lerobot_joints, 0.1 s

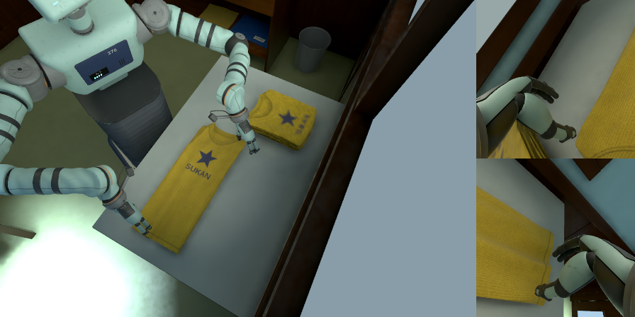R joints 93 68 -78 102 -142 72 -134, 633 -210 71, 0 0 -100, 100 -1 0, 56, tips 13 5 104, 18 74 105, 3 74 105. L joints 68 56 -39 99 75 -95 77, 641 216 72, 0 0 -100, -100 0 0, 56, tips 13 -5 104, 18 -74 105, 3 -74 105. Torso joints 128. Base. Camera 962 -98 912, -32 28 -91, 64 76 1
{"right_j1.pos": 93.2, "right_j2.pos": 68.0, "right_j3.pos": -77.8, "right_j4.pos": 101.7, "right_j5.pos": -141.8, "right_j6.pos": 72.4, "right_j7.pos": -133.8, "right_grip.pos": 69, "right_thumb_x.pos": 12.6, "right_thumb_y.pos": 5.3, "right_thumb_z.pos": 104.2, "right_index_x.pos": 17.7, "right_index_y.pos": 73.8, "right_index_z.pos": 105.4, "right_middle_x.pos": 3.2, "right_middle_y.pos": 73.9, "right_middle_z.pos": 105.3, "left_j1.pos": 68.0, "left_j2.pos": 55.6, "left_j3.pos": -38.9, "left_j4.pos": 99.0, "left_j5.pos": 74.7, "left_j6.pos": -94.7, "left_j7.pos": 77.0, "left_grip.pos": 70, "left_thumb_x.pos": 12.5, "left_thumb_y.pos": -4.9, "left_thumb_z.pos": 104.2, "left_index_x.pos": 17.6, "left_index_y.pos": -73.6, "left_index_z.pos": 105.1, "left_middle_x.pos": 3.4, "left_middle_y.pos": -74.0, "left_middle_z.pos": 104.9, "t1.pos": 127.6, "forward.pos": 0.0, "left.pos": 0.0, "turn_left.pos": 0.0}

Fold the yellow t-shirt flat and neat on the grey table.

{"right_j1.pos": 93.2, "right_j2.pos": 67.9, "right_j3.pos": -77.8, "right_j4.pos": 101.6, "right_j5.pos": -141.7, "right_j6.pos": 72.4, "right_j7.pos": -133.9, "right_grip.pos": 70, "right_thumb_x.pos": 12.7, "right_thumb_y.pos": 5.1, "right_thumb_z.pos": 103.9, "right_index_x.pos": 17.7, "right_index_y.pos": 73.7, "right_index_z.pos": 105.4, "right_middle_x.pos": 3.3, "right_middle_y.pos": 74.1, "right_middle_z.pos": 105.4, "left_j1.pos": 68.1, "left_j2.pos": 55.6, "left_j3.pos": -38.9, "left_j4.pos": 98.8, "left_j5.pos": 74.7, "left_j6.pos": -94.6, "left_j7.pos": 76.9, "left_grip.pos": 70, "left_thumb_x.pos": 12.6, "left_thumb_y.pos": -4.3, "left_thumb_z.pos": 104.1, "left_index_x.pos": 17.7, "left_index_y.pos": -73.5, "left_index_z.pos": 105.1, "left_middle_x.pos": 3.4, "left_middle_y.pos": -73.9, "left_middle_z.pos": 105.0, "t1.pos": 127.6, "forward.pos": -10.1, "left.pos": 54.2, "turn_left.pos": -5.0}
